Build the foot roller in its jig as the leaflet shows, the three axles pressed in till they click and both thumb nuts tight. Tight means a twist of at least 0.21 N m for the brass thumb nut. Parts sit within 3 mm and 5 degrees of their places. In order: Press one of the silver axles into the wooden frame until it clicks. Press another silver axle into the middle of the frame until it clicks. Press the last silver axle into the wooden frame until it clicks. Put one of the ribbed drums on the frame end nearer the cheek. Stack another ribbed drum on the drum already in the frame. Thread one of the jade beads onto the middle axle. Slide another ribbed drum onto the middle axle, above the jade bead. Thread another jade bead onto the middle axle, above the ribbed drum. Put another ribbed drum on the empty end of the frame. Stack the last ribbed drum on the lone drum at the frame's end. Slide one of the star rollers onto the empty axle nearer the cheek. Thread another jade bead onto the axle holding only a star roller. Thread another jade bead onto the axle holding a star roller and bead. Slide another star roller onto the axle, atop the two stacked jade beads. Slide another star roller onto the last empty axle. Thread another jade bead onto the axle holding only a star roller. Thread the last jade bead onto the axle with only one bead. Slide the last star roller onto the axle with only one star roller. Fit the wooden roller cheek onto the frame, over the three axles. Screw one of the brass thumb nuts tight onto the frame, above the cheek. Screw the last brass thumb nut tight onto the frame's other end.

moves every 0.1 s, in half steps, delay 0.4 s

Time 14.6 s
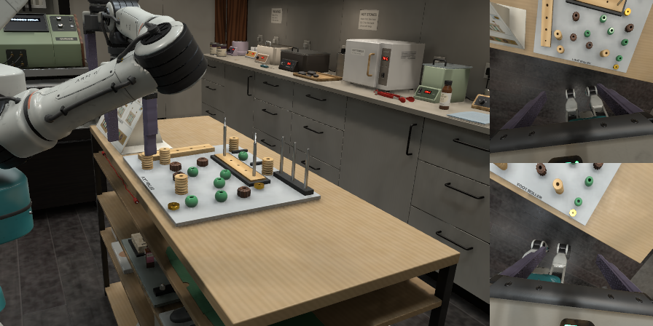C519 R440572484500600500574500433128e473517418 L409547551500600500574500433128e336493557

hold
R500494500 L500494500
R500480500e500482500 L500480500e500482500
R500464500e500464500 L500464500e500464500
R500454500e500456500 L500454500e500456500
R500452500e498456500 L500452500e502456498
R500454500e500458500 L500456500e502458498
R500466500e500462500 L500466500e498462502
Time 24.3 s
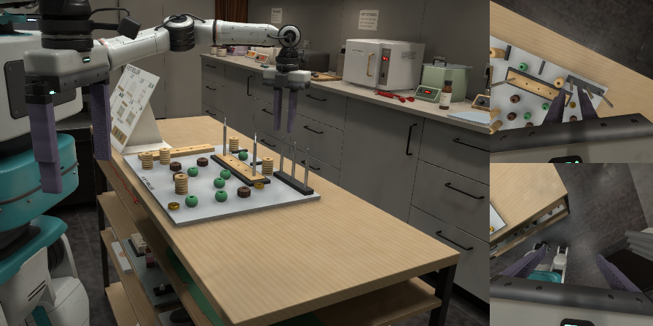C519 R441557404500600500482500402128e403502340 L530585571500600500586500450030e455517570

L500530500
L500518500
hold
hold
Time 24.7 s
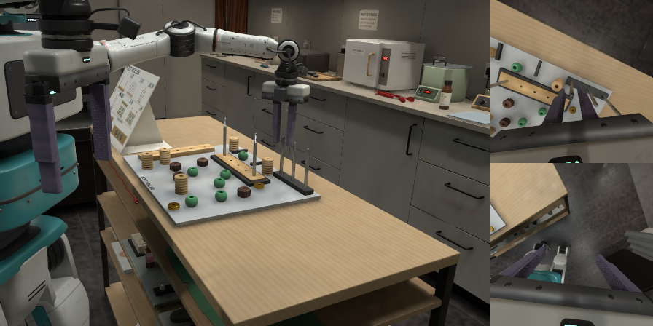C519 R441557404500600500482500402128e403502340 L530595571500600500586500450030e455521571

L500500500500498500470
hold
hold
hold
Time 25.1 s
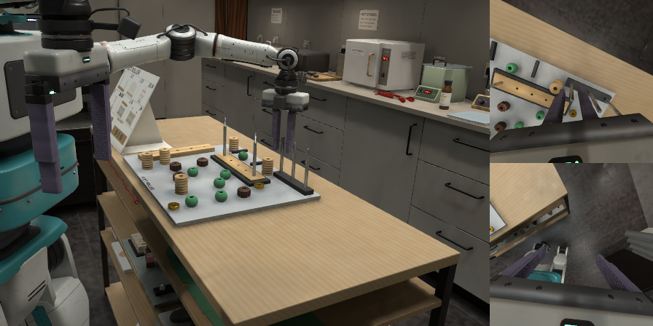C519 R441557404500600500482500402128e403502340 L530598571500600500586500450030e455522571

hold
hold
hold
hold
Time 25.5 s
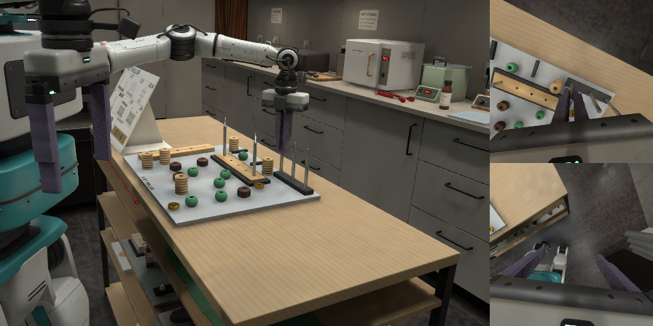C519 R441557404500600500482500402128e403502340 L530598571500600500587500450009e455522571

L498476502
L495448505
L481424514
L466414522
L455410528
L451414531
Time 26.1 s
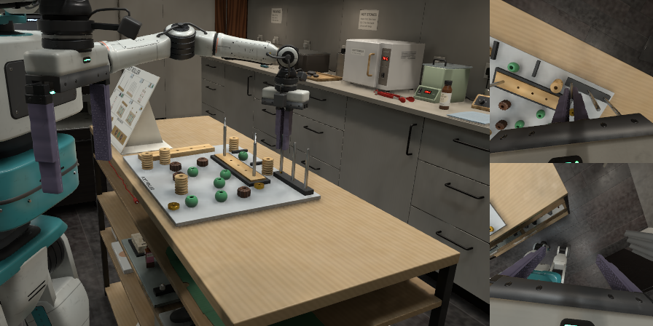C519 R441557404500600500482500402128e403502340 L530595571500600500587500450009e455521571

L444422536
L435432542e444482536
L426452548
L419472554
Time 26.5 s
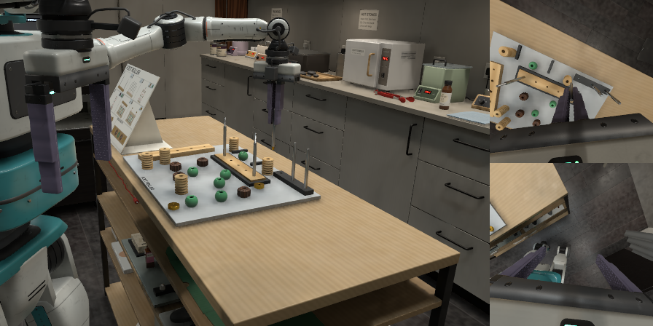C519 R441557404500600500482500402128e403502340 L521574577501600500587500450009e445514579

L416496557
L419516554
L439550539
L464582524
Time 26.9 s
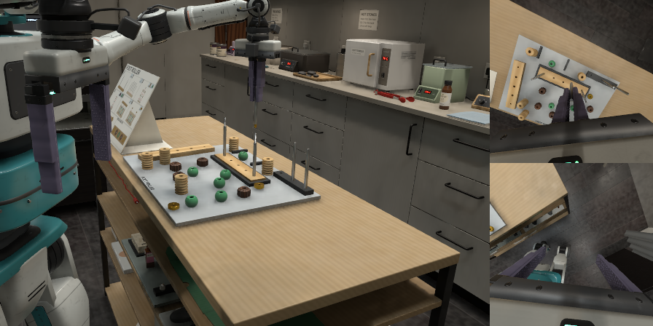C519 R441557404500600500482500402128e403502340 L507563586501600500587500450009e435512586

L486600509
L496598503
L498580500
L500556500
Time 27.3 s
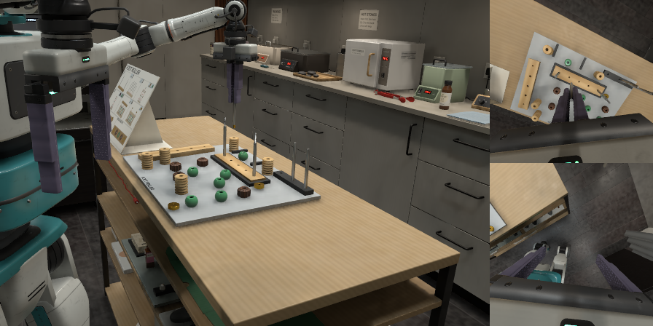C519 R441557404500600500482500402128e403502340 L492570596501600500587500450009e421524595

L502528500
L500510500
hold
L500500500
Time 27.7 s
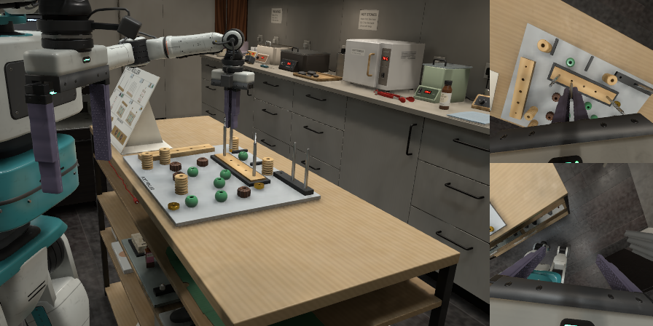C519 R441557404500600500482500402128e403502340 L491590596500600500587501450009e417532598

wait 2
L500508500
L500516500
L500520500
L502518500
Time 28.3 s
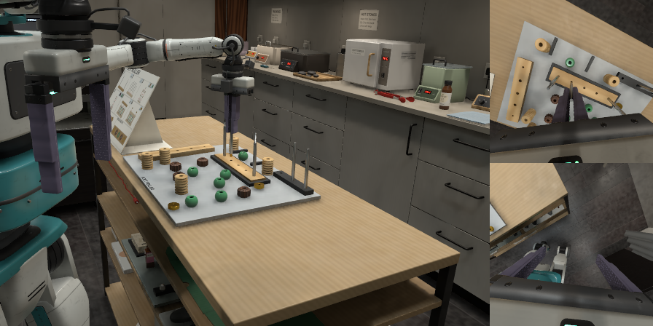C519 R441557404500600500482500402128e403502340 L491592596500600500587500450009e417532598

L502516500
L500516500
L500518500
L500520500
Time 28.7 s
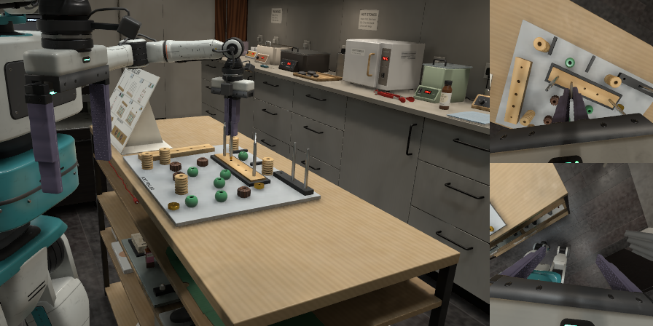C519 R441557404500600500482500402128e403502340 L491595596500600500587500450009e417533598

L500522500
hold
hold
L500510502
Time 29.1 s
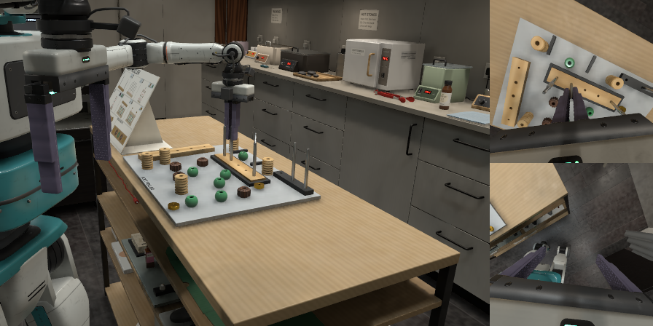C519 R441557403500600500482500402128e403502340 L491597596500600501587500450009e417533598

L500502502498500500517
L500500500
L500498500
hold
hold
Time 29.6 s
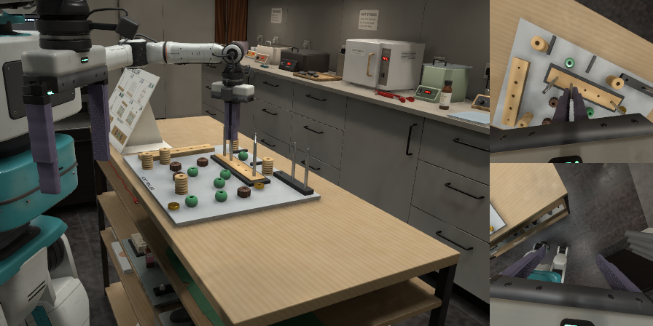C519 R441557403500600500482500402128e403502340 L491598596500600501587500450009e417533598

hold
hold
hold
hold
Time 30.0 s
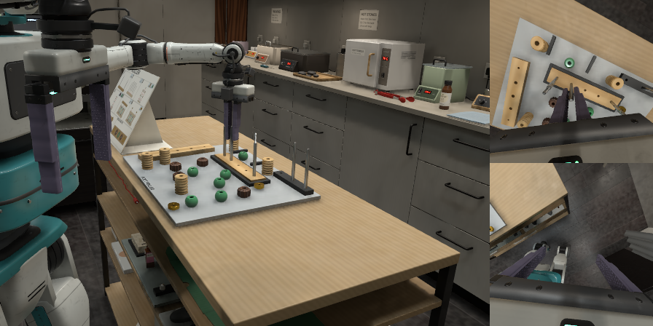C519 R441557404500600500482500402128e403502340 L492598596500600500587500450025e417533598

L500476500
L500448500
L504424497
L510414490500500500504
L534430468
L557458449
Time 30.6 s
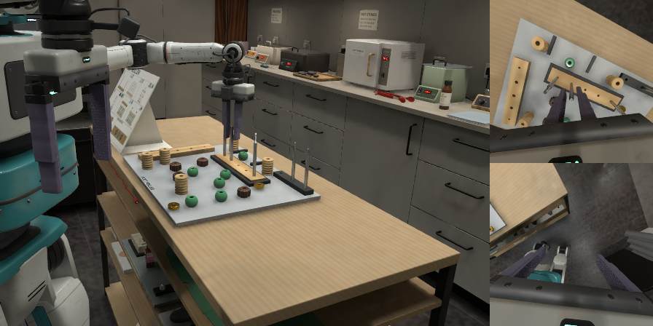C519 R441557404500600500482500402128e403502340 L491594596500600500587500450026e417532598

L571486438
L576500433
L576506433
L576508433
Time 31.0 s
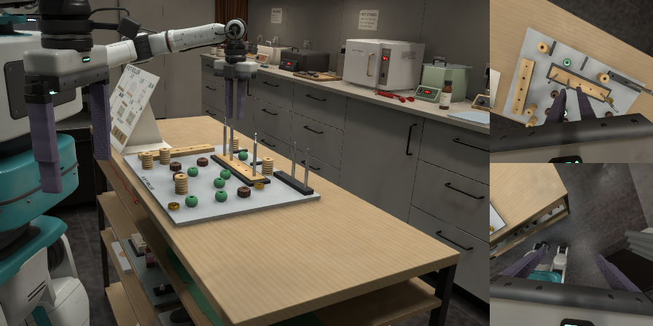C519 R441557404500600500482500402128e403502340 L495579593500600500587500450026e421527596

L578508432
L578506432
L576506435
L573506438
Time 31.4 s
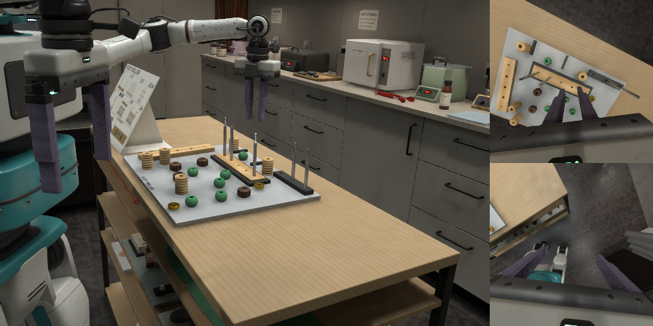C519 R441557404500600500482500402128e403502340 L511577579499600500587501450030e437518586

L559504449
L542504465
L521502483
L507502496
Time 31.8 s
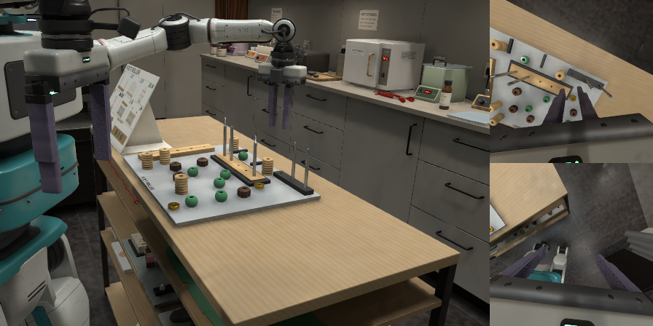C519 R441557404500600500482500402128e403502340 L528579565499600500587501450030e454516571

hold
hold
L500500500
hold
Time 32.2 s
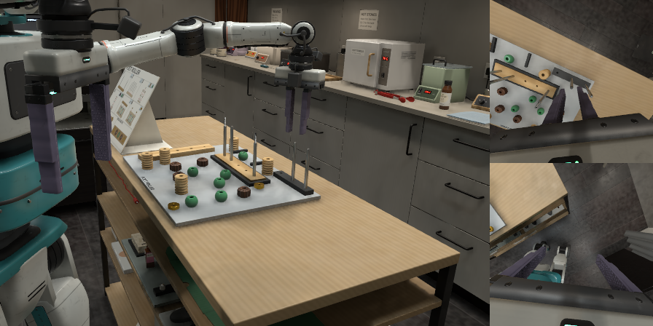C519 R441557404500600500482500402128e403502340 L537580556499600500587500450030e463518558

hold
L498522500
L498542500
L500550500
L502548498
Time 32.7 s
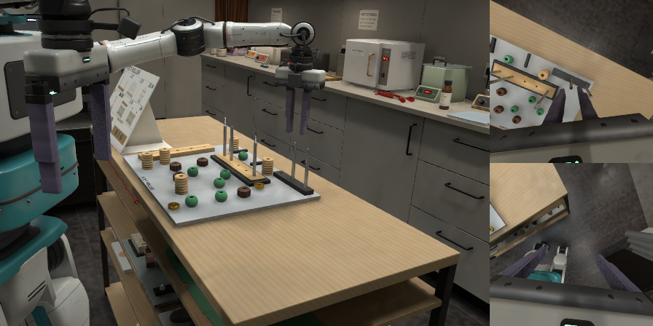C519 R441557404500600500482500402128e403502340 L537580556500600500587500450030e462518558

L500548498
L498546500
L500534502
L500520500
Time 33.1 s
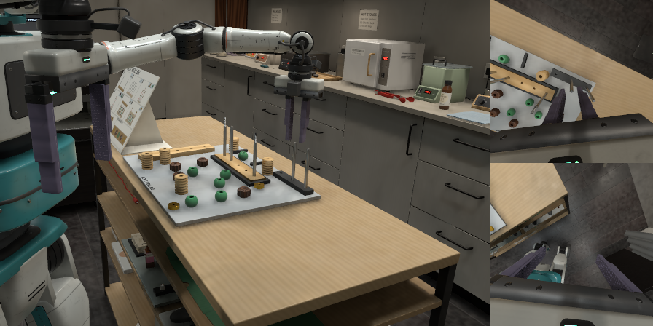C519 R441557404500600500482500402128e403502340 L537589556500600500587500450030e462522560

hold
L500502500
hold
L500500500500500500470
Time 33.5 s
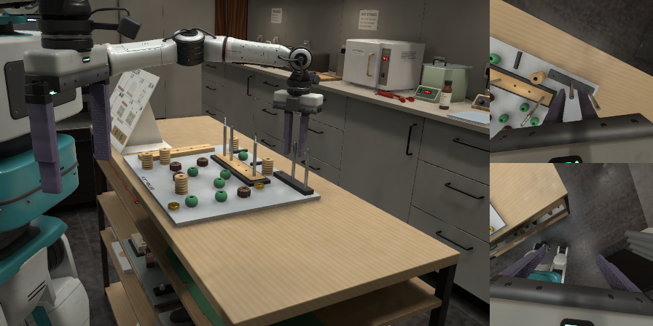C519 R441557404500600500482500402128e403502340 L537597556500600500587500450030e462525561

L500500500
hold
hold
hold
hold
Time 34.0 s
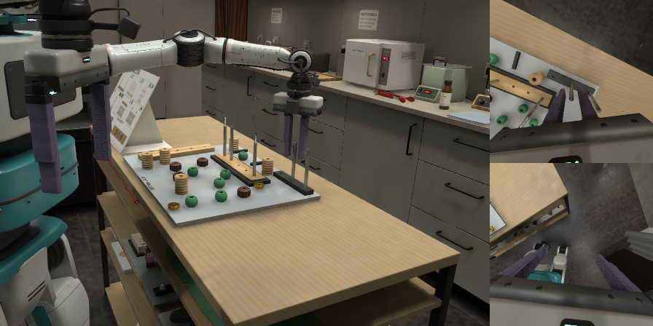C519 R441557404500600500482500402128e403502340 L537598556500600500587500450030e462525561

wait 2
L495480503e495484505
L486460511e483474518
L459462529e463472549
L434478547
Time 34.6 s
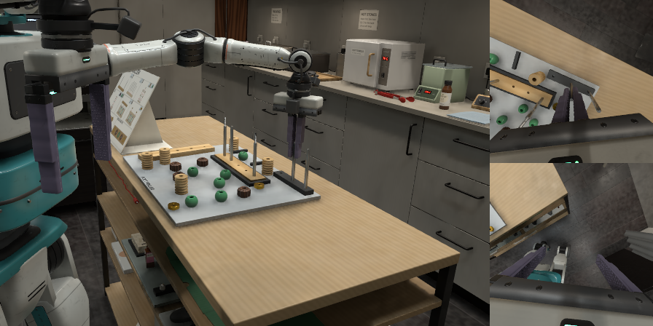C519 R441557404500600500482500402128e403502340 L537598556500600500587500450009e462525561

L422492557
L421498560
L420500558
L420500556
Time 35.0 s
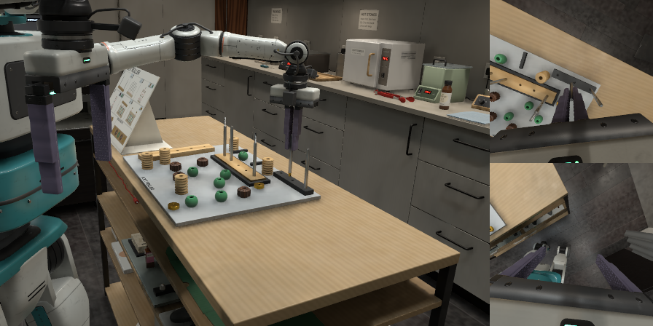C519 R441557403500600500482500402128e403502340 L531592560500600501587500450009e454520571

L420500556
L426500555
L440500543
L460500531
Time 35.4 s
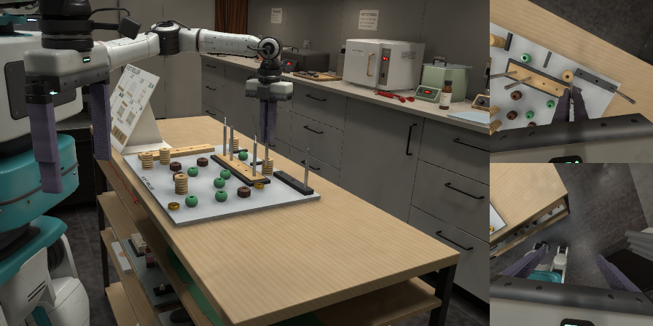C519 R441557404500600500482500402128e403502340 L516591572501600500587499450009e441521584

L479500517
L493502506
hold
hold
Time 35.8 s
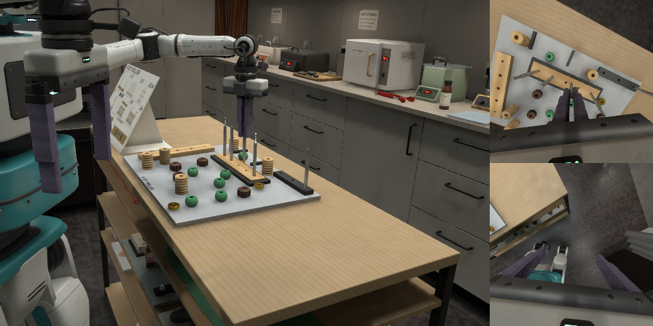C519 R441557404500600500482500402128e403502340 L499591584501600500587499450009e424529595

hold
L500508498
L500516498
L500518500
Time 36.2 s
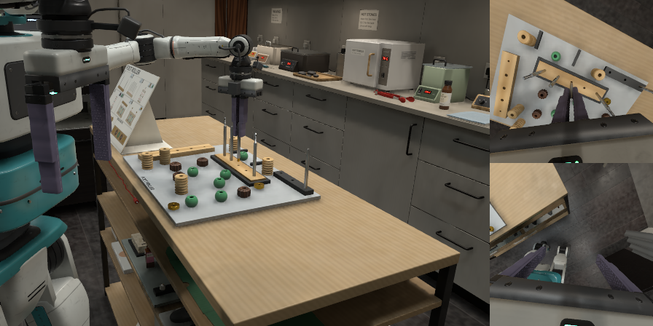C519 R441557404500600500482500402128e403502340 L497591585500600500587500450009e423529595

L500518500
L498518500
L500518500
L500520500
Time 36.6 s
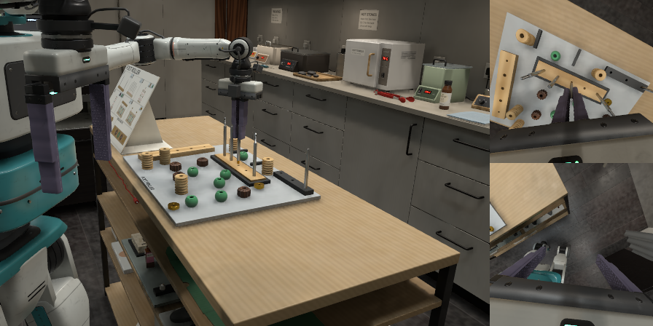C519 R441557404500600500482500402128e403502340 L497594585500600500587500450009e423529595

L500520500
L500522500
hold
hold
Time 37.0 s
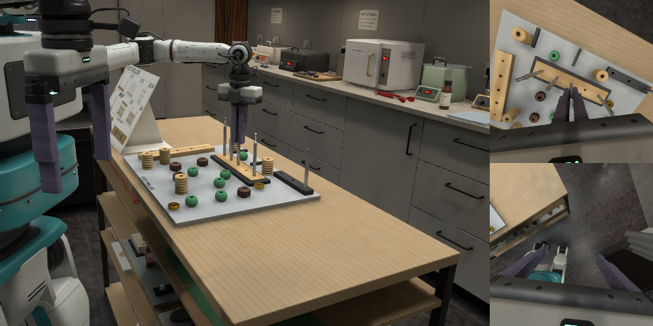C519 R441557404500600500482500402128e403502340 L497597585500600500587500450009e423530595

L498510500
L498502502498500500517
L498500500
L500498500
hold
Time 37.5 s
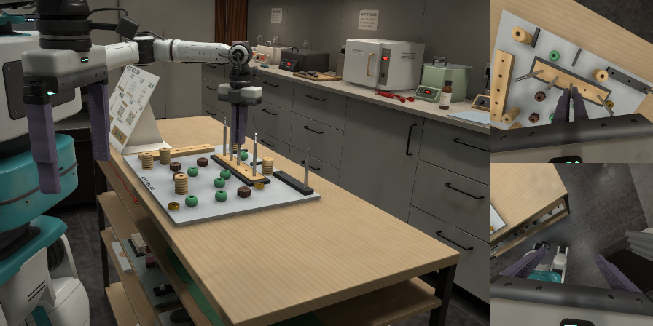C519 R441557403500600500482500402128e403502340 L497597585500600500587500450009e423530595

hold
hold
hold
hold
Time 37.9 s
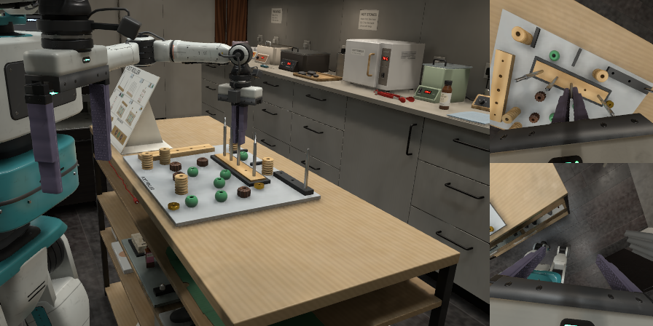C519 R441557404500600500482500402128e403502340 L497597585500600500587500450026e423530596

L500474500
L500446500
L505422495e511476494
L514412487502502500504e522464487
L538432467507508496500
L562464446511516492500
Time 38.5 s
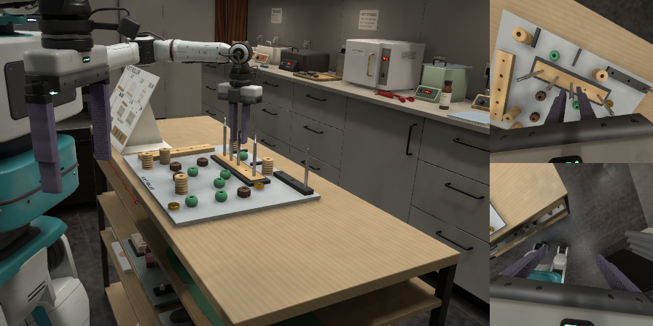C519 R441557404500600500482500402128e403502340 L497595585500600500587500450026e423530596

L576488435512520489500
L580500432514518489500
L582504432514518487500
L581506430512518487500
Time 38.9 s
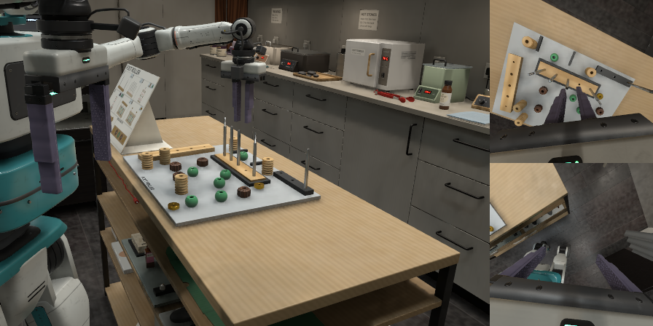C519 R441557404500600500482500402128e403502340 L503578580503600503585499447030e430521591

L582506432512518487500
L582504432512520487500
L580504432512520487500e556486435
L576504435512518487500e550488434
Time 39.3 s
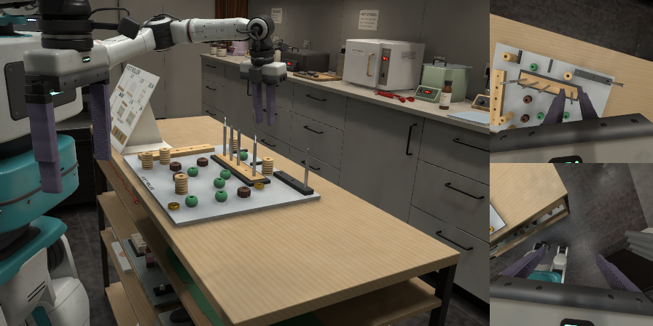C519 R441557404500600500482500402128e403502340 L518577567510599511577499436030e440517584

L562502446510514490500
L545502462507510492500
L525502482
hold
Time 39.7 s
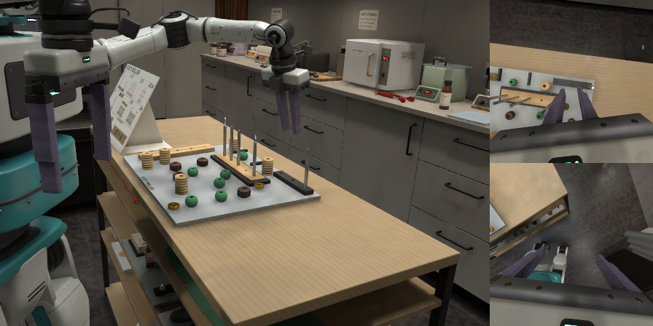C519 R441557404500600500482500402128e403502340 L536578552520596518567499426030e454514570

hold
L500500500
hold
hold
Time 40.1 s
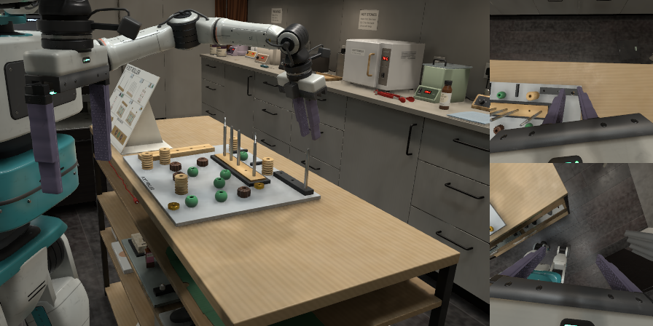C519 R441557404500600500482500402128e403502340 L546579543526594521561501421030e460513560

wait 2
L500522500
L500542500
L498552500
L500550500
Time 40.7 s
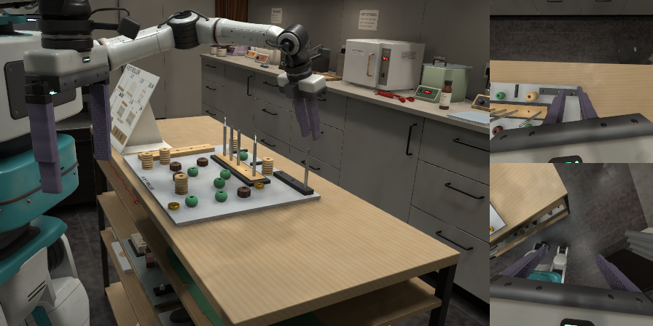C519 R441557404500600500482500402128e403502340 L546579543527594521561500421030e460513560

L500548500
L500546500
L500534500
L500518500
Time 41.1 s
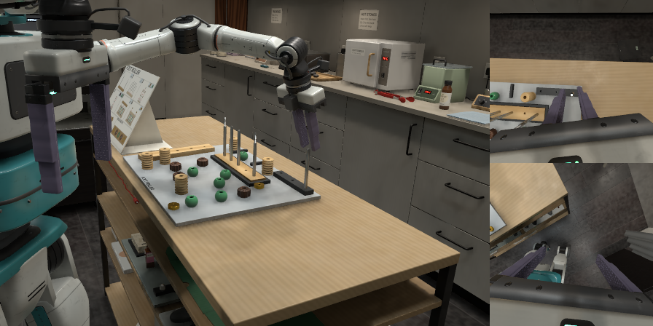C519 R441557404500600500482500402128e403502340 L546589543527594521561500421030e461517561

L500508500
hold
hold
L500498500500500500470
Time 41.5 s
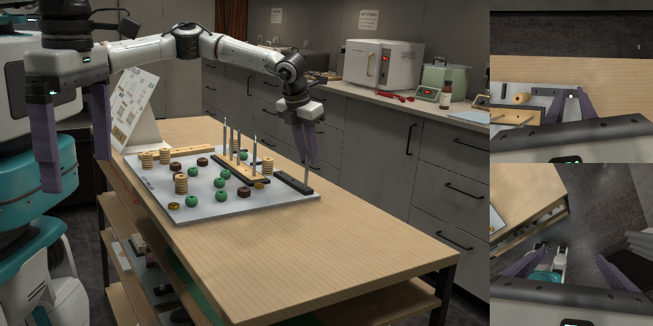C519 R441557404500600500482500402128e403502340 L546596543527594521561500421030e462521561

L500500500
hold
hold
hold
hold
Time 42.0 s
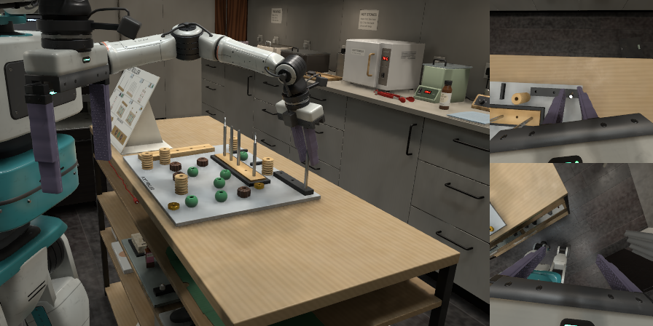C519 R441557404500600500482500402128e403502340 L546597543527594521561500421030e462521561

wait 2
L500480500
L497460505
L476458523
L455472546
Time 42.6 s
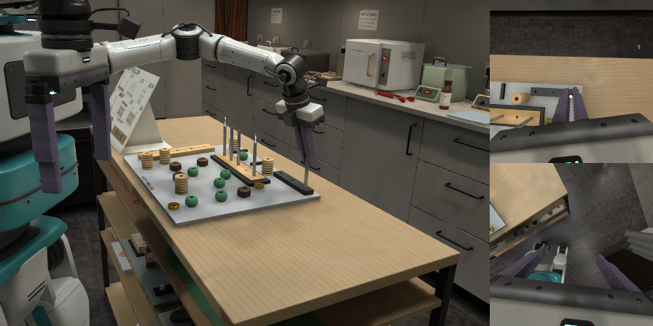C519 R441557404500600500482500402128e403502340 L546597543527594521561500421009e462521561

L442486563
L437496569e439498570
L434500567e436506567
L436500567e434516563
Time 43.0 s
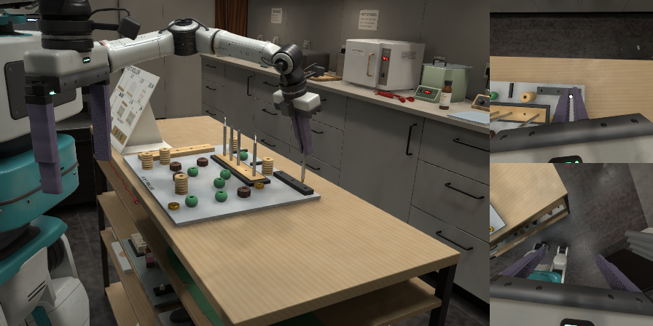C519 R441557403500600500482500402128e403502340 L543590546527594521561500421009e459518564

L432500563e432518557
L426500558
L421500543
L421502531
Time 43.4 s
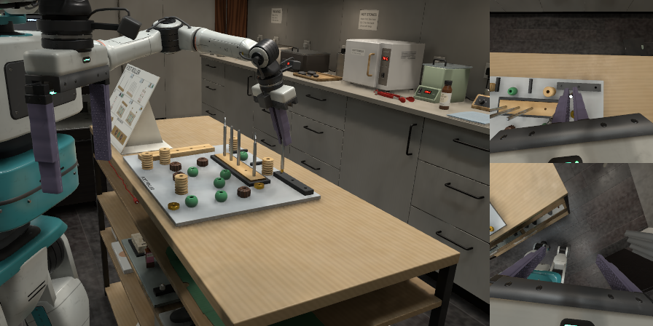C519 R441557404500600500482500402128e403502340 L529589561527594521561499421009e446518580

L437506519
L460508513
L481506506
L494504501
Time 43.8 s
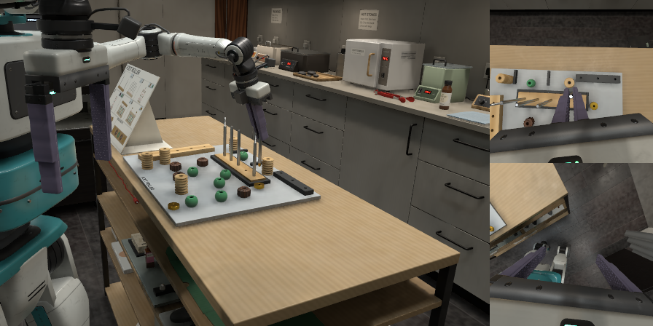C519 R441557404500600500482500402128e403502340 L512589572527594520561499421009e429524592

L500502500
hold
hold
L500508500
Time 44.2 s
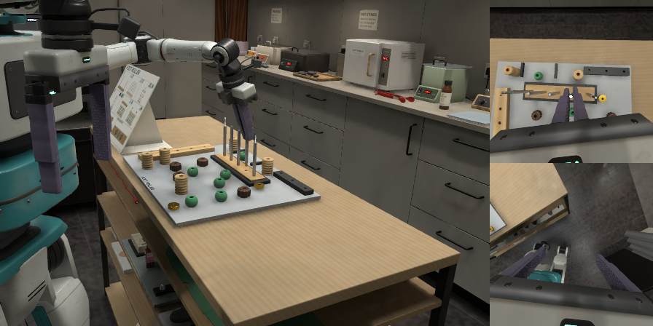C519 R441557404500600500482500402128e403502340 L505590575527594521561500421009e421530596

L500516500
L500520500
L500518500
L500518500
L500520500
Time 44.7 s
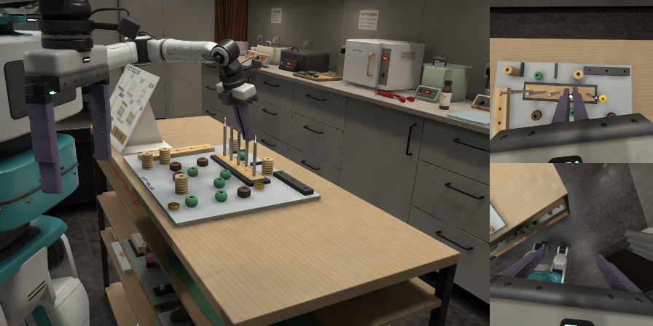C519 R441557404500600500482500402128e403502340 L505591575527594521561500421009e421530596

L500520500
L500520500
L500522500
L500522502
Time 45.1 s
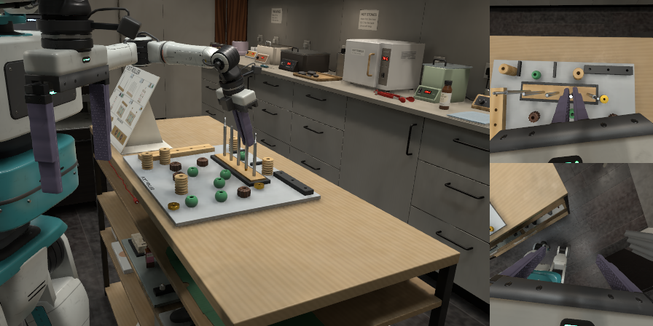C519 R441557404500600500482500402128e403502340 L505595575527594521561500421009e421531596

L500522502
hold
hold
L500512502
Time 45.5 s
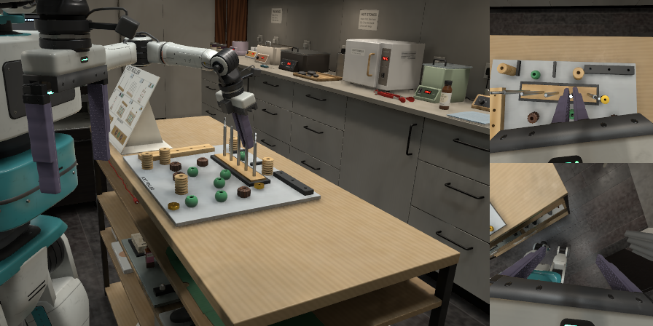C519 R441557403500600500482500402128e403502340 L505596574527594521561500421009e421531596

L500502502498500502517
L500500500
L500498500
hold
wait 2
